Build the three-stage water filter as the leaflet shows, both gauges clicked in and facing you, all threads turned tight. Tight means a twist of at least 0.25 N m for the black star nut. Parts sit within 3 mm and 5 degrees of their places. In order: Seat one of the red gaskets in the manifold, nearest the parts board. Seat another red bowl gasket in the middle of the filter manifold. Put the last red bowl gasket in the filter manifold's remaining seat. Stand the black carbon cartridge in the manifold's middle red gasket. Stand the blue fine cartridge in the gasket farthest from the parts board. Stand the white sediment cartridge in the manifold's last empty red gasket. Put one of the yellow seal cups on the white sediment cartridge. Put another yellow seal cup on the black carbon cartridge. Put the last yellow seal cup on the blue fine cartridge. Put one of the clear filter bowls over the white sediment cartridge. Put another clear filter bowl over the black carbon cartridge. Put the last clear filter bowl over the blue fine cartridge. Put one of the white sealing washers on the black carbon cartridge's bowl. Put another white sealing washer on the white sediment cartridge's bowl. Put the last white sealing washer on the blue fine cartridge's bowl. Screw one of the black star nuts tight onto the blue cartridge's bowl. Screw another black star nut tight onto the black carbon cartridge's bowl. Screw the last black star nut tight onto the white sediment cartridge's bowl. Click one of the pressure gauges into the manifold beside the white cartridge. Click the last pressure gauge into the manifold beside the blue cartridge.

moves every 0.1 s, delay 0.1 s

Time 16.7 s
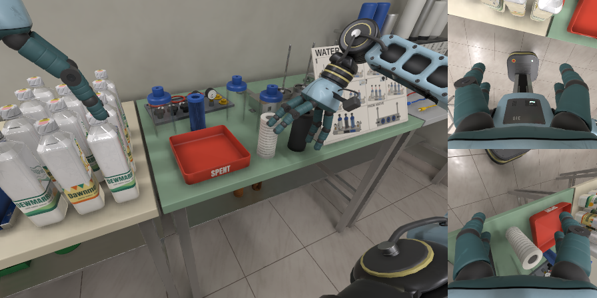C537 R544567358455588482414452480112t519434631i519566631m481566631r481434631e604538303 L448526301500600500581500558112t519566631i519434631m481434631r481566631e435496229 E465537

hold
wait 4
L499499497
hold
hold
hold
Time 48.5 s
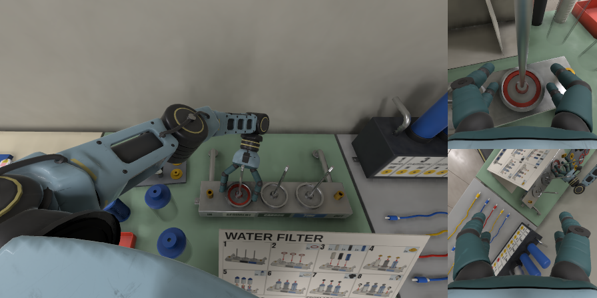C555 R635561263462588530440452564112t519434631i519566631m481566631r481434631e617532183 L513651320478559422404500527087t519552631i519449631m481449631r481551631e478578317 E525554

L498458499
L498444499e473460522
L498434499e474457520
L498427499e475455516
L498424499e479458512
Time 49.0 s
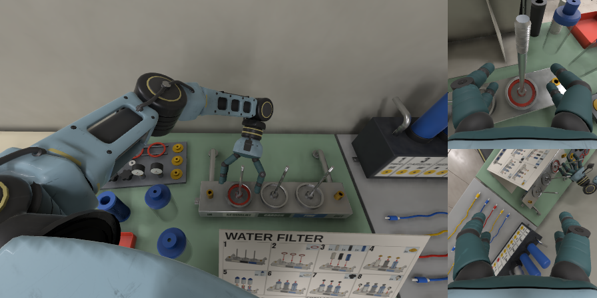C555 R635561263462588530440452564112t519434631i519566631m481566631r481434631e617532182 L513634320478559423404500527087t519552631i519449631m481449631r481552631e468565326 E525554

L498423499e481460508
L496425500i500501500r500499500e483461504
L486433505500502500500t500496501i500506501m500506501r500493501
L473446511502505499500t500498500i500502500m500501500r500498500
L456466518503509498500t500496500i500506500m500506500r500494500
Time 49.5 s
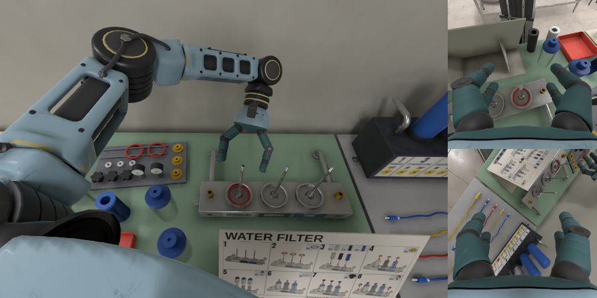C555 R635561263462588530440452564112t519434631i519566631m481566631r481434631e617532183 L512604320478560423404500527085t519551632i519450631m481450631r481550631e458548330 E525554

L443484524505512498500t500500499i500499499m500499499r500502499
L434496529506514498500r500502500e463490499
L431502530507515498500i500497500e462491497
L431503531507515497500e461493495
L431504530507515497500e461494493
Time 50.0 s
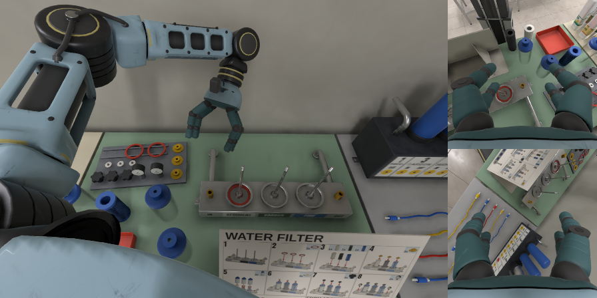C555 R635561263462588530440452564112t519434631i519566631m481566631r481434631e617532182 L491596330470566431409500541082t519549631i519451631m481451631r481549631e443541329 E525554

L430504530506515497500e461495491
L430504531506515496500
L430504531506515496500
L430504531506515496500
L430505531506515496500e464501484
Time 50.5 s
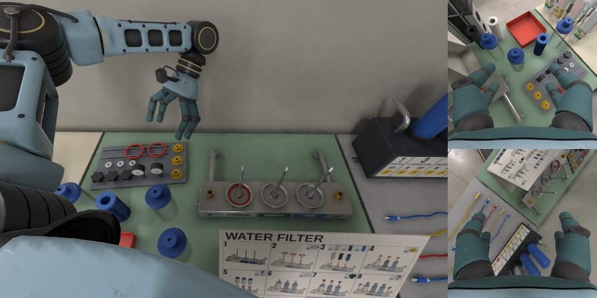C555 R635561263462588530440452564112t519434631i519566631m481566631r481434631e617532183 L463598342461574445419501558083t519550631i519450631m481451631r481550631e427540325 E525554

L430505531506515496500e466501483
L430505531506515495500e468500482
L431506530506515495500
L432512530506515495500
L434519529505514495500
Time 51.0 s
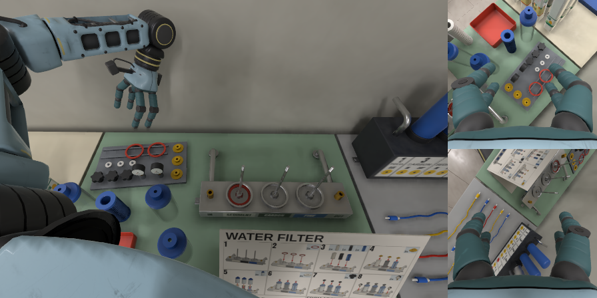C555 R635561263462588530440452564112t519434631i519566631m481566631r481434631e617532183 L436600355458581459432501573083t519550631i519450631m481451631r481550631e413540318 E525554

L439532527505513496500
L446544523504512497500
L458556518503509497500
L469564513503507498500
L481570508
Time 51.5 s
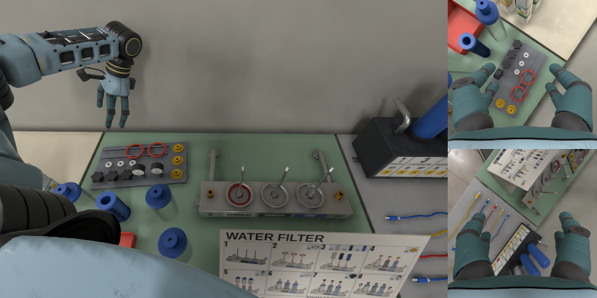C555 R635561263462588530440452564112t519434631i519566631m481566631r481434631e618532183 L413614365458586471445501583083t519550631i519450631m481451631r481550631e407545314 E525554

L489573504502503500500
L495571501
L498566499
L498554499
L499540498
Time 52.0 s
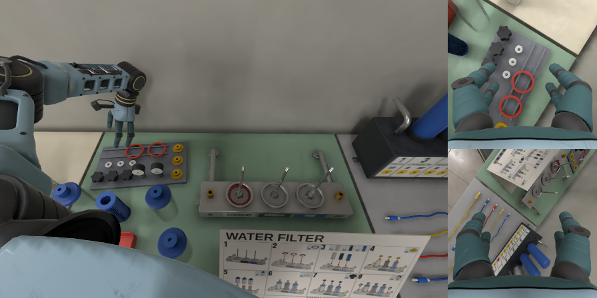C555 R635561263462588530440452564112t519434631i519566631m481566631r481434631e618532183 L408639368457586473448501585083t519550631i519450631m481451631r481550631e413555319 E525554

L499524499
hold
hold
hold
hold
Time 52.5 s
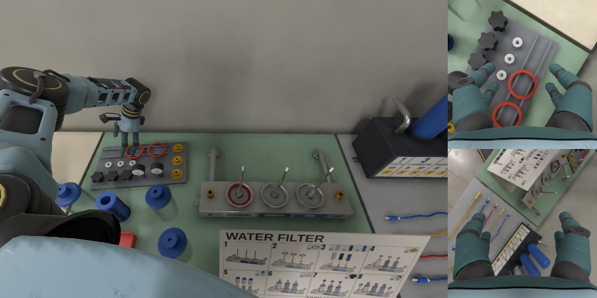C555 R635561263462588530440452564112t519434631i519566631m481566631r481434631e618532183 L408652367457586474448500586083t519550631i519450631m481451631r481550631e418561320 E525554

hold
hold
L500499499
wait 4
L500500499
hold
hold
L500508500
L501517500
L501526500
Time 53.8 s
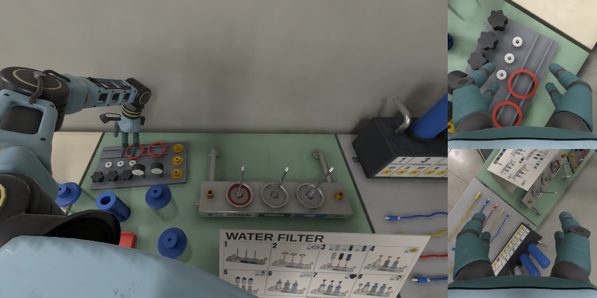C555 R635561263462588530440452564112t519434631i519566631m481566631r481434631e618532183 L408653367457587474448500586083t519550631i519450631m481451631r481550631e418561320 E525554

L501530499
L500528499
L500521499
L499513499
hold
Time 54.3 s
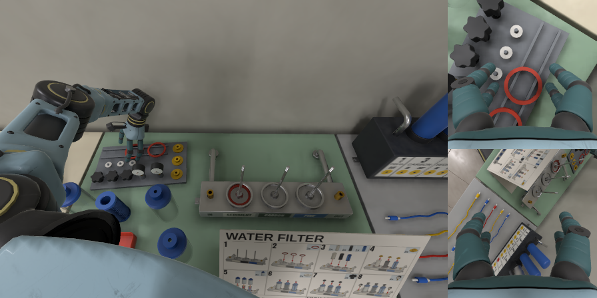C555 R635561263462588530440452564112t519434631i519566631m481566631r481434631e617532182 L409664368457586474448500586083t519550631i519450631m481451631r481550631e424569322 E525554

hold
Lt500494500i500505500m500506500r500496500
hold
Lt500494500m500506500r500496500
Lt500496500i500505500m500505500r500496500
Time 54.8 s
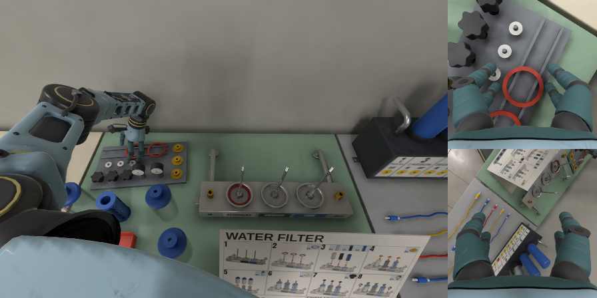C555 R635561263462588530440452564112t519434631i519566631m481566631r481434631e617532183 L408665368457587474448500586076t519545631i519453631m481454631r481547631e425571322 E525554

Li500505500r500496500
Lr500496500
Lt500497500i500503500m500505500
Lt500493500i500508500m500511500r500491500
Lt500500501i500501500m500501500r500497500
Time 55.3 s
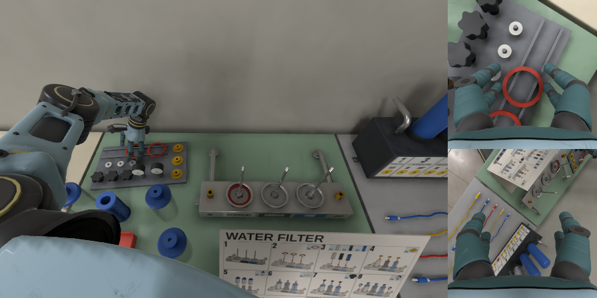C555 R635561263462588530440452564112t519434631i519566631m481566631r481434631e617532183 L408665368457587474448500586067t519541631i519459631m481458631r481544631e425571322 E525554

Lt500502500i500499500r500496500
hold
Lr500495500
Lm500502501
L500496499m500503501r500495500
L500490499
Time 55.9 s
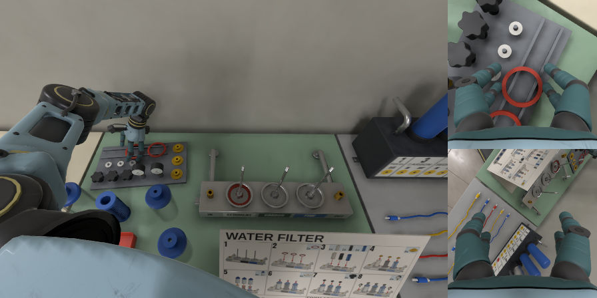C555 R635561263462588530440452564112t519434631i519566631m481566631r481434631e617532183 L408665368457587474448500586065t519541631i519459631m481457631r481543631e425571322 E525554

L499481499m500504500e491483502
L499470499m500505500r500495500
L499458499
L499446499m500506500
L499437499
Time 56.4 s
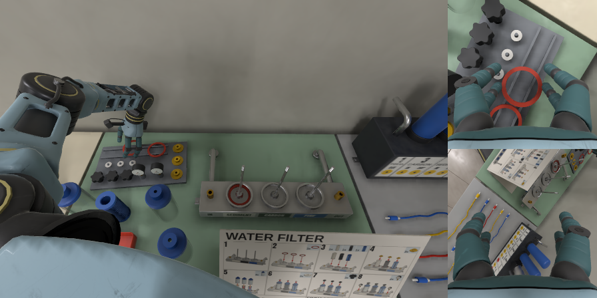C555 R635561263462588530440452564112t519434631i519566631m481566631r481434631e617532182 L409657368457587475449500586066t519541631i519459631m481457631r481542631e420563321 E525554

L499431499
L500428499m500507499
L502428498499499500500r500494499e480474487
L506428496499497501500e487477490
L513430493498495501500m500507500e492478493
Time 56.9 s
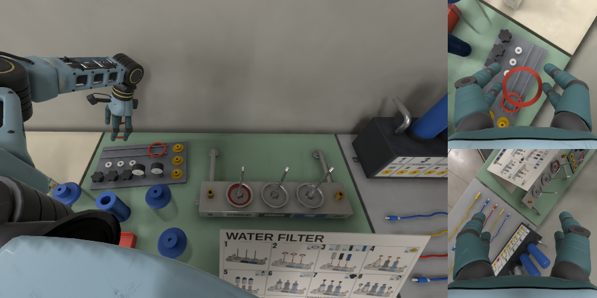C555 R635561263462588530440452564112t519434631i519566631m481566631r481434631e618532183 L409630368457587475448499586066t519541631i519459631m481458631r481542631e409551316 E525554

L523435489498492502500
L535443485497488503500r500493500
L546455481496484504500m500508500
L555468478496481504500
L561480476495479504500r500492501
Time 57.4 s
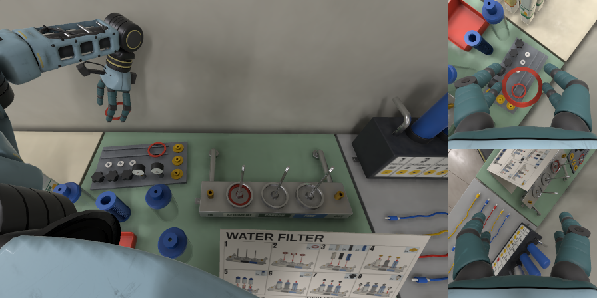C555 R635561263462588530440452564112t519434631i519566631m481566631r481434631e618532183 L419605364459585468439500579066t519541631i519459631m481458631r481542630e407544314 E525554

L564490475495478504500m500508500
L566495474494478504500e531496518
L567498474494478504500m500509500
L567499473494477503500r500491500
L566500473494477502500
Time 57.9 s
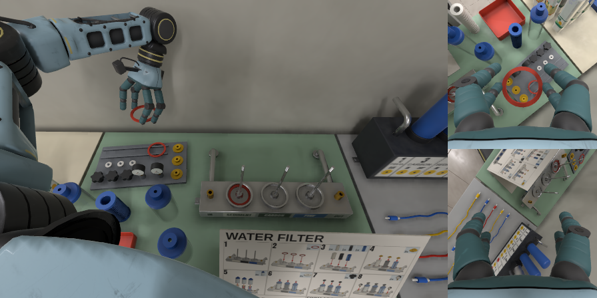C555 R635561263462588530440452564112t519434631i519566631m481566631r481434631e617532183 L445600354465581452419499558066t519541631i519459631m481458631r481542631e417542321 E525554

L566499474494477502500m500509500
L566500474494477502500e531504512
L567499474493477501500r500490499e532502511
L567500474493477501500m500510500
L567500474493476500500
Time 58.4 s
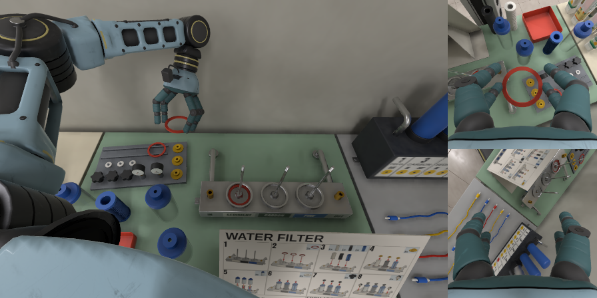C555 R635561263462588530440452564112t519434631i519566631m481566631r481434631e617532183 L469600345478576439406499533066t519541631i519459631m481458631r481542631e429543326 E525554

L566500475494476500500
L566499475494476499500
L566499474493477499500m500511500e524506504
L567499474493477499500r500490500e523507503
L567500474493476499500e523507503
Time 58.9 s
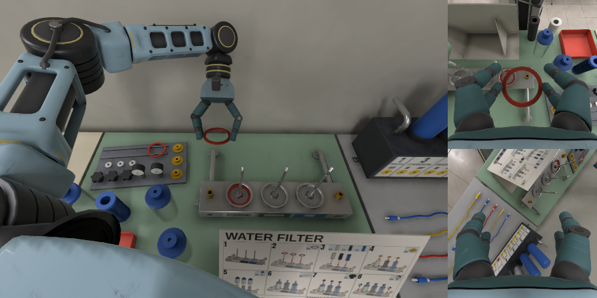C555 R635561263462588530440452564112t519434631i519566631m481566631r481434631e617532182 L499600334500570428400499499066t519541631i519459631m481458631r481542631e439545329 E525554

L567500475494476498500e519512502
L566500475494476497500m500511500e517517500
L563500475494477497500r500489499e514522500
L559499477494478497500
L551499480495481497500m500512499r500488499
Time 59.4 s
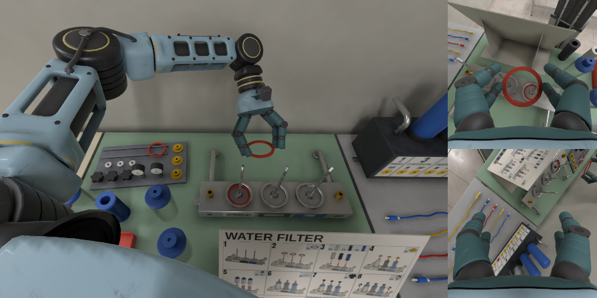C555 R635561263462588530440452564112t519434631i519566631m481566631r481434631e617532183 L527600325524564427405499469066t519541631i519459631m481458631r481542631e447550330 E525554

L540499484496485497500m500512499
L527499489497489497500
hold
hold
hold
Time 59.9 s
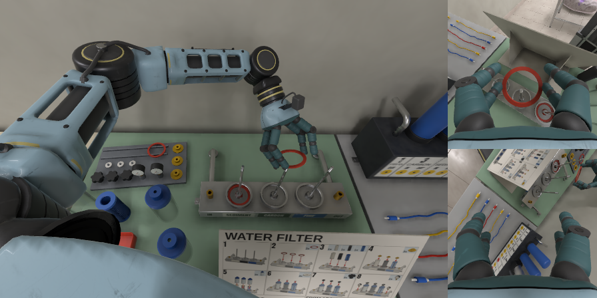C555 R635561263462588530440452564112t519434631i519566631m481566631r481434631e617532183 L543600319539559429413500451066t519541631i519459631m481458631r481542631e450555330 E525554

Lm500513499
Lr500488500
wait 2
Lr500487499
hold
Lm500513498
Lr500486499
hold
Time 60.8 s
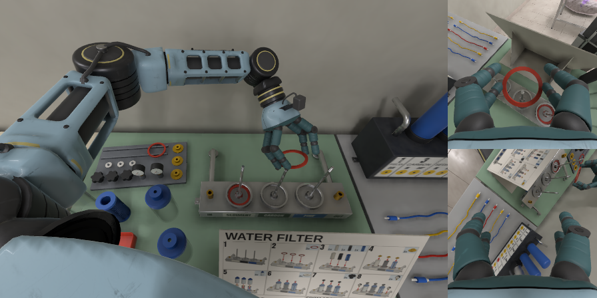C555 R635561263462588530440452564112t519434631i519566631m481566631r481434631e617532182 L543600319541558430413500450066t519541631i519459631m481458631r481542631e450555330 E525554

Lm500513499
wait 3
Lr500485499
L498500499m500514500
hold
hold
L497506500
L497514501
L497528501r500485499
L498539501
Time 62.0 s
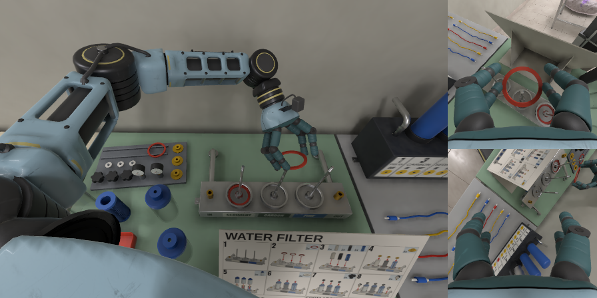C555 R635561263462588530440452564112t519434631i519566631m481566631r481434631e617532183 L543602320541558430413500450066t519541631i519459631m481458631r481542631e450556330 E525554

L499548500m500515499
L499554500r500484499
L499556499
L498557499
L498557499e517526491
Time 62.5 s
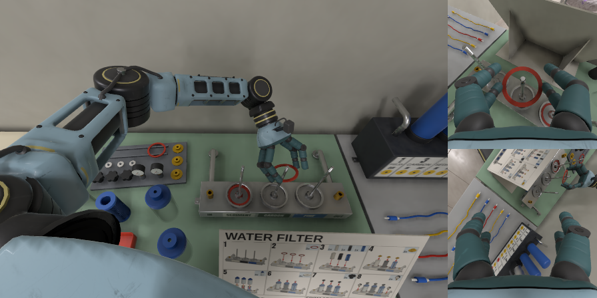C555 R635561263462588530440452564112t519434631i519566631m481566631r481434631e617532182 L543620320541558429413500450066t519541631i519459631m481458631r481542631e454566328 E525554

L498556499
L498552499
L498546499m500516499r500484498
L498536499
L499526499
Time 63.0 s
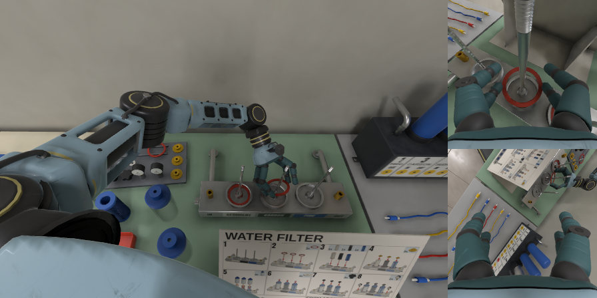C555 R635561263462588530440452564112t519434631i519566631m481566631r481434631e617532183 L543642320541558429413500450066t519541631i519459631m481458631r481541631e461576324 E525554

L499518500
L499514500m500516498
L499509500
Lm500517498
hold
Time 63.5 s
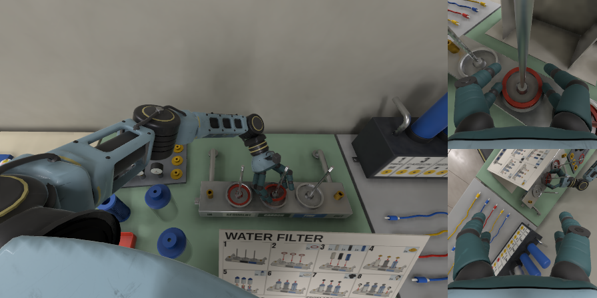C555 R635561263462588530440452564112t519434631i519566631m481566631r481434631e617532183 L543650320541558430413500450066t519541631i519459631m481458631r481541631e465581320 E525554

hold
Lr500484499
hold
Lt500510500i500489500m500506501r500495501
Lm500504501r500497501
Lm500502502r500498502
Lm500500501r500499501
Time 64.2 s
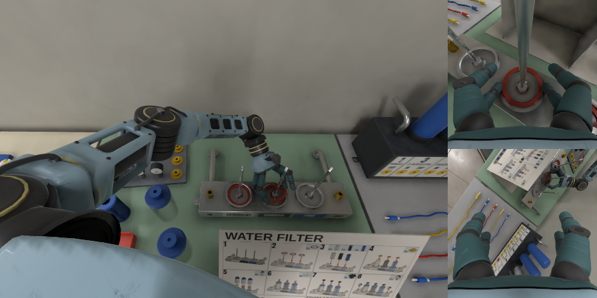C555 R635561263462588530440452564112t519434631i519566631m481566631r481434631e617532183 L543651320541558430413500450082t519549631i519451631m481458632r481543632e465581320 E525554

Lm500499501r500501501
Lt500501500m500498500r500502500
Lm500496500r500504500
Lm500495499r500505499
Lm500494499r500506499
Lm500495499r500505499
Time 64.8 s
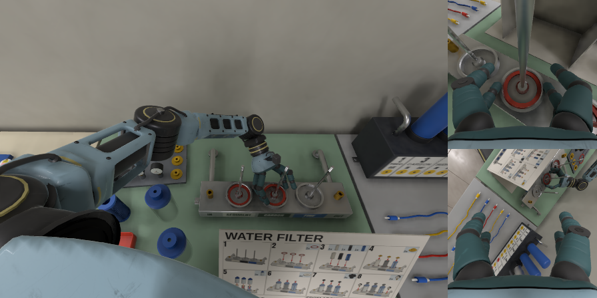C555 R635561263462588530440452564112t519434631i519566631m481566631r481434631e617532183 L543651320541558430413500450087t519551631i519449631m481454632r481546632e465581320 E525554

hold
hold
L498493499
L498485499
L499472499
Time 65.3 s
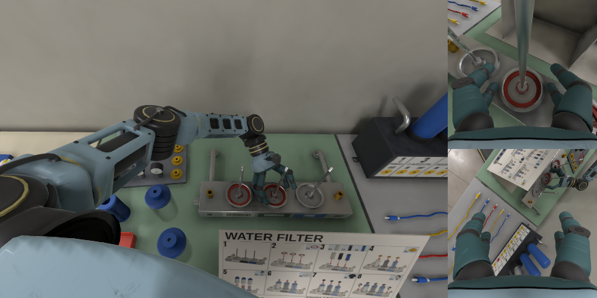C555 R635561263462588530440452564112t519434631i519566631m481566631r481434631e617532183 L543650320541558430413500450087t519551631i519449631m481449631r481551631e465581320 E525554

L499461499e484477514
L499447499
L498437499
L498431499
L498428499e482465511
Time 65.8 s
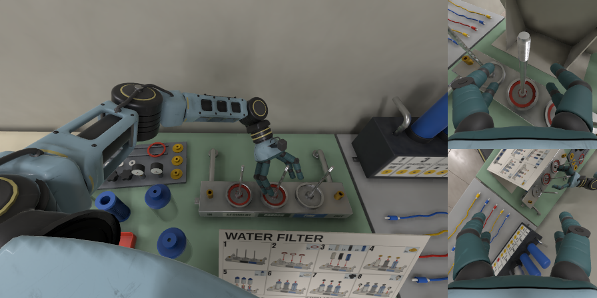C555 R635561263462588530440452564112t519434631i519566631m481566631r481434631e617532183 L543632320541559430414500450087t519551631i519449631m481449631r481551631e458572326 E525554

L498427499e486466509
L497428500t500499500i500501500e488466507
L491432502500499501500t500495501i500506501m500506501r500494501e483466505
L482439507501498501500t500499500i500500499m500499500r500501500
L465458514503495502500t500495500i500507500m500507500r500493500
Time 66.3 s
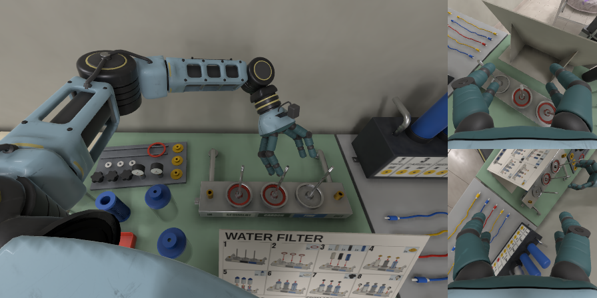C555 R635561263462588530440452564112t519434631i519566631m481566631r481434631e617532183 L542603320541559431414500449082t519549631i519451632m481451632r481549632e450558330 E525554

L449478522504493503500t500501499i500499499m500499499r500501499
L438494527505490503500t500501500i500499500
L434501530505490504500e444492487
L433504530505489504500e447492484
L433505530506490505500
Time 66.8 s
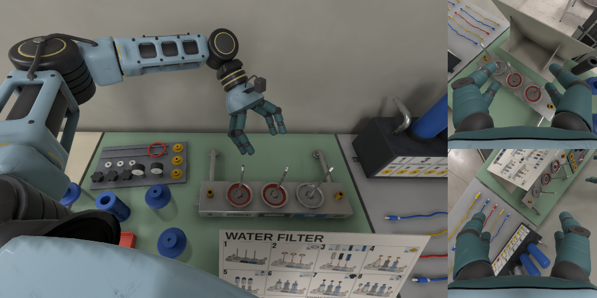C555 R635561263462588530440452564112t519434631i519566631m481566631r481434631e617532183 L521596330546565440421500439082t519550631i519451631m481451631r481549631e431551327 E525554

L434505530506490505500
L433505530506490506500
L433505530505489506500
L433505531505489506500
L433505531505489506500
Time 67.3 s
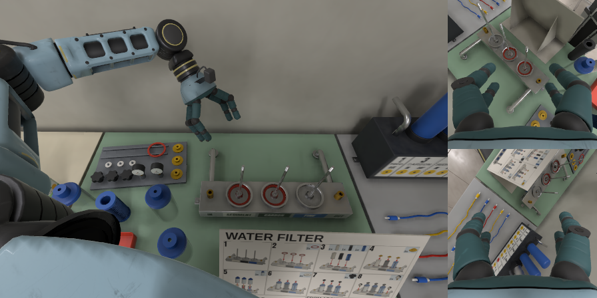C555 R635561263462588530440452564112t519434631i519566631m481566631r481434631e617532183 L495598342550573453431501428083t519550631i519451631m481451631r481549631e412549318 E525554

L433505531505489506500e474498480
L433505531505489507500e479498481
L434505531504489507500e483498484
L434506531504489507500e487500486
L434509531504490507500e490501489
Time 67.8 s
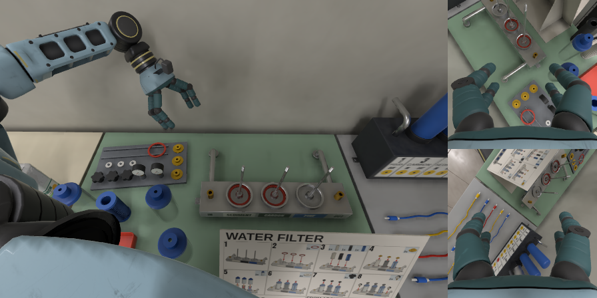C555 R635561263462588530440452564112t519434631i519566631m481566631r481434631e618532183 L471600354551579464442501419083t519550631i519451631m481451631r481549631e401549309 E525554

L436516530504490507500e492502492
L439524528504490507500e496503496
L445537525503491506500e500504500
L453548521503492506500
L464559516
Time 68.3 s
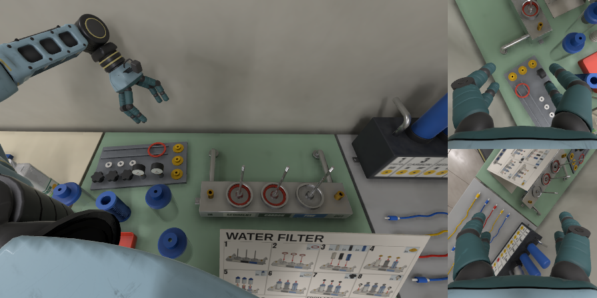C555 R635561263462588530440452564112t519434631i519566631m481566631r481434631e618532183 L445608366548584476455500411083t519550631i519451631m481451631r481549631e399550306 E525554

L474566511502496504500
L484570506
L491572503
L496569500
L498564499
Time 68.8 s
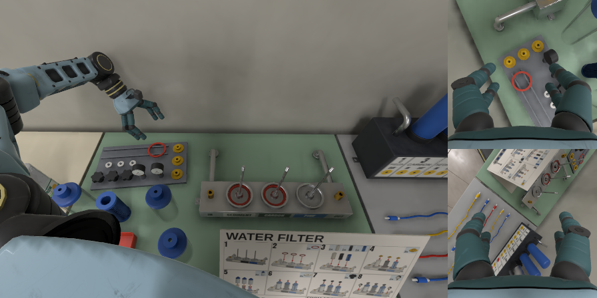C555 R635561263462588530440452564112t519434631i519566631m481566631r481434631e618532183 L436634370546586479459500409083t519550631i519451631m481451631r481549631e404556311 E525554

L498552499
L499539499
L499523499e513510507
hold
hold
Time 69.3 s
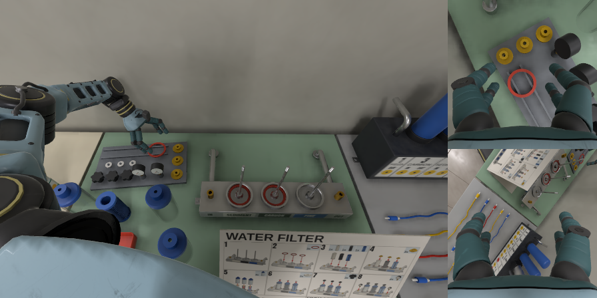C555 R635561263462588530440452564112t519434631i519566631m481566631r481434631e618532182 L436652370546586479459500409083t519550631i519451631m481451631r481549631e412565315 E525554

hold
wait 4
L500500498
L501500498
hold
L500499499
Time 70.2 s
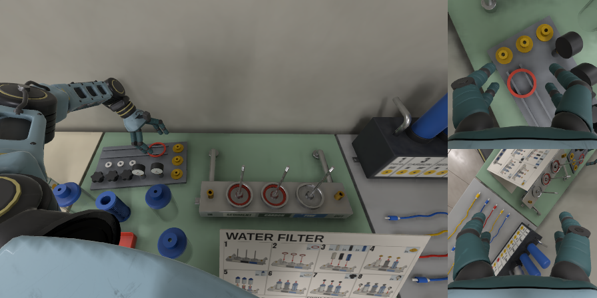C555 R635561263462588530440452564112t519434631i519566631m481566631r481434631e618532183 L436652370546587480459500409083t519550631i519451631m481451631r481549631e412565316 E525554

hold
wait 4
L500508500
L500517500
L500527500
L500531500
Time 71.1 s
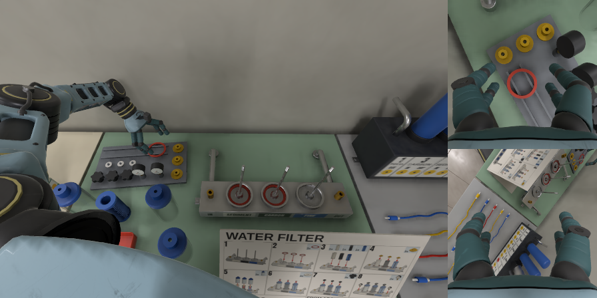C555 R635561263462588530440452564112t519434631i519566631m481566631r481434631e618532183 L436654371546587480459500409083t519550631i519451631m481451631r481549631e414567317 E525554

L500528500
L500521499
L500513499
hold
hold
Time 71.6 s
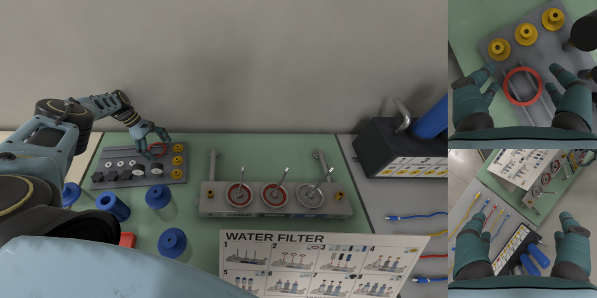C555 R635561263462588530440452564112t519434631i519566631m481566631r481434631e618532182 L436665371546587479459500409083t519550631i519451631m481451631r481549631e423576318 E525554

Lt500496500i500505500m500505500r500495500
L499499499
Lt500496500m500505500r500494500
Lt500495500i500505500m500505500r500495500
Lm500504500r500496500
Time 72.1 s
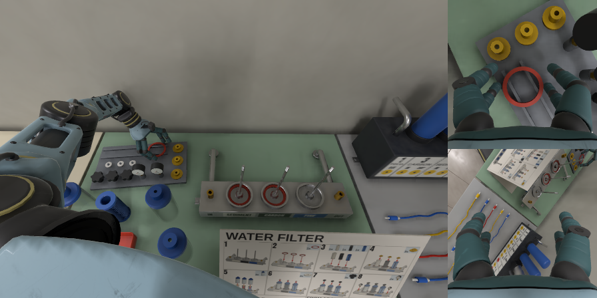C555 R635561263462588530440452564112t519434631i519566631m481566631r481434631e618532183 L436665371546587480459500409075t519546631i519455631m481455631r481545631e424577318 E525554

Lt500498500m500504500r500496500
Lt500496500i500508500m500509500r500491500
Lt500492499i500514499m500516499r500484499
Lt500490500i500516499m500518499r500482499
Lt500502500i500496500m500501500r500499500
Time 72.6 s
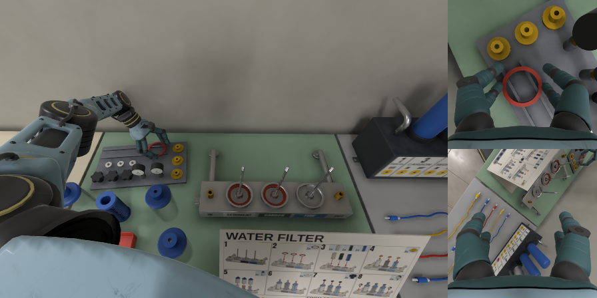C555 R635561263462588530440452564112t519434631i519566631m481566631r481434631e618532183 L436665371546587480459500409055t519537631i519466631m481458631r481542631e424577318 E525554

hold
hold
Lm500502500
Lm500503500
Lr500497500
L500496499
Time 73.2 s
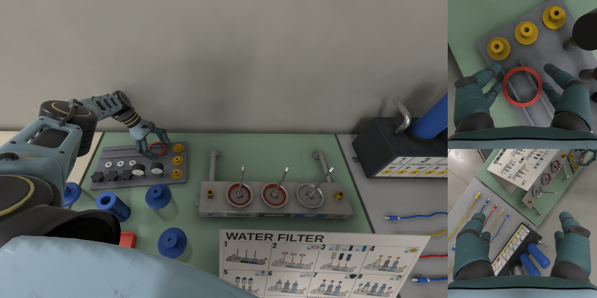C555 R635561263462588530440452564112t519434631i519566631m481566631r481434631e618532183 L436665371546587480459500409065t519541631i519460631m481457631r481543631e424577318 E525554

L500490499m500504500
L500481499r500496500
L499470498
L499458498m500504500
L499445498m500505500r500495500
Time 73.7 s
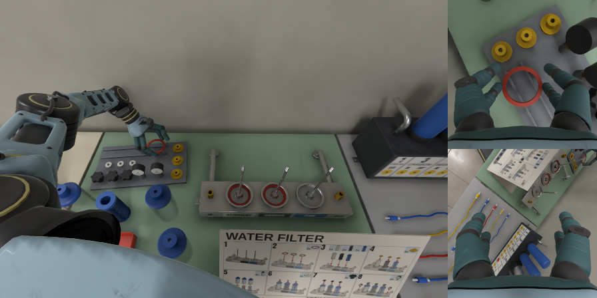C555 R635561263462588530440452564112t519434631i519566631m481566631r481434631e618532183 L436660371545587480459500409065t519541631i519459631m481457631r481543631e418572317 E525554

L500436498
L500430498
L501428498m500505500
L503427498m500506500r500494500
L508428496499498499500
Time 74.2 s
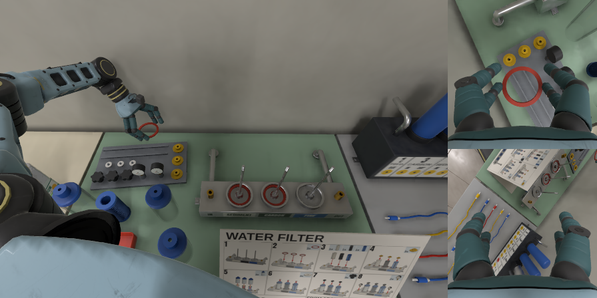C555 R635561263462588530440452564112t519434631i519566631m481566631r481434631e618532183 L436633371545587480459500409066t519541631i519459631m481458631r481542631e404558311 E525554

L515430493499497498500
L525436489498495497500
L537444485498493496500r500493500
L548456481498491496500m500507500
L557469477498489495500
